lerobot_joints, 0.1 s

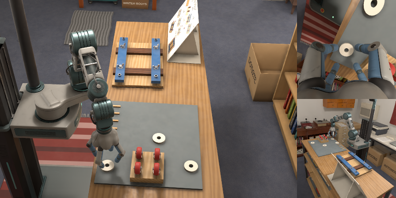R joints -36 104 22 101 0 57 -51, 341 -264 79, 0 0 -100, 96 -28 0, 72, tips 0 -45 157, 45 0 158, 0 45 158, -46 0 157. Torso joints 588. Base. Camera 514 -1280 1308, -1 75 -67, 100 3 2
{"j1.pos": -36.0, "j2.pos": 104.1, "j3.pos": 21.8, "j4.pos": 100.9, "j5.pos": -0.2, "j6.pos": 57.5, "j7.pos": -51.5, "grip.pos": 45, "thumb_x.pos": 0.0, "thumb_y.pos": -45.3, "thumb_z.pos": 157.4, "index_x.pos": 45.4, "index_y.pos": 0.0, "index_z.pos": 157.6, "middle_x.pos": 0.0, "middle_y.pos": 45.3, "middle_z.pos": 157.8, "ring_x.pos": -45.7, "ring_y.pos": 0.0, "ring_z.pos": 157.4, "t1.pos": 588.1, "forward.pos": 0.0, "left.pos": 0.0, "turn_left.pos": 0.0}

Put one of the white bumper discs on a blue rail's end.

{"j1.pos": -36.1, "j2.pos": 104.1, "j3.pos": 22.1, "j4.pos": 101.2, "j5.pos": -0.2, "j6.pos": 56.9, "j7.pos": -51.5, "grip.pos": 45, "thumb_x.pos": 0.0, "thumb_y.pos": -46.0, "thumb_z.pos": 157.2, "index_x.pos": 45.5, "index_y.pos": 0.0, "index_z.pos": 157.6, "middle_x.pos": 0.0, "middle_y.pos": 45.4, "middle_z.pos": 157.8, "ring_x.pos": -45.8, "ring_y.pos": 0.0, "ring_z.pos": 157.3, "t1.pos": 588.0, "forward.pos": 0.0, "left.pos": 0.0, "turn_left.pos": 0.0}
